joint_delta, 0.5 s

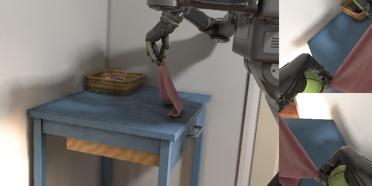R joints 8 70 4 130 74 -87 17, 358 -326 1012, -17 -6 -98, 92 35 -18, 0, tips 16 36 123, 21 49 125, 3 46 125, -12 47 122, -27 49 109. L joints 92 5 -91 111 64 -88 89, 355 -100 1013, -16 6 -99, -93 31 17, 0, tips 14 -40 125, 22 -51 126, 3 -49 127, -12 -47 121, -27 -49 110. Torso joints 461. Base. Camera 380 1220 1174, 3 -98 -21, -100 -4 6

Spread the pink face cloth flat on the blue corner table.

R619366309324348596405500t505540477i496474485m503488493l500501500 L416524433356372637394500t508453471i495527485m503515491r500500500l500500500 B500500500
